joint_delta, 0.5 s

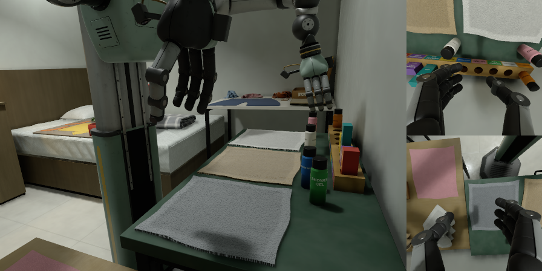R joints 122 42 -127 116 -77 27 51, 420 -264 1070, -25 -7 -97, -26 97 0, 78, tips 0 -49 145, 23 47 147, 0 47 147, -23 47 147. L joints 105 59 -116 123 -71 -14 77, 479 302 996, 22 5 -97, -26 97 -1, 45, tips 0 32 145, 23 -31 146, 0 -30 147, -23 -30 146. Torso joints 823. Base. Camera 695 -539 1121, -61 75 -25, 78 62 -5

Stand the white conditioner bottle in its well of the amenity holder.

R500500500500500500500501t500499500i500500500m500500500r500500500 L453388521494495489609500t500500500i500500500m500500500r500500500 B500500500
